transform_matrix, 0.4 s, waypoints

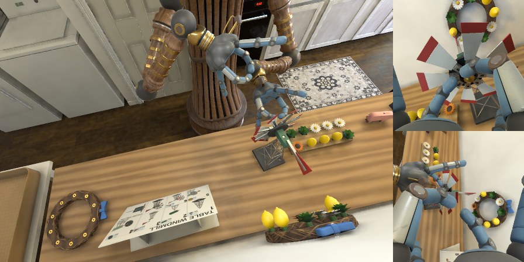R 614 -41 1265, 50 71 -49, 84 -53 11, 17, tips 0 -19 163, 146 0 158, 0 18 163, -146 0 157. L 709 79 1069, 100 4 -9, 7 -93 35, 14, tips 0 17 163, 145 0 158, 0 -17 163, -146 0 158. Base. Camera 1043 -287 1754, -47 2 -88, 20 97 -9
right matrix: 0.183 0.844 0.504 0.614 0.471 -0.525 0.709 -0.041 0.863 0.107 -0.494 1.265; gripper: 0.017; thumb: 0.000 -0.019 0.163; index: 0.146 0.000 0.158; middle: 0.000 0.018 0.163; ring: -0.146 0.000 0.157
left matrix: 0.070 0.070 0.995 0.709 0.355 -0.934 0.041 0.079 0.932 0.350 -0.091 1.069; gripper: 0.014; thumb: 0.000 0.017 0.163; index: 0.145 0.000 0.158; middle: 0.000 -0.017 0.163; ring: -0.146 0.000 0.158
base: 0.000 0.000 0.000

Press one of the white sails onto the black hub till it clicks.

right matrix: 0.183 0.844 0.504 0.614 0.472 -0.525 0.708 -0.041 0.862 0.108 -0.494 1.265; gripper: 0.019; middle: 0.000 0.018 0.162
left matrix: 0.071 0.073 0.995 0.670 0.344 -0.938 0.044 0.075 0.936 0.339 -0.091 1.068; ring: -0.145 0.000 0.158
base: 0.000 -0.001 0.000
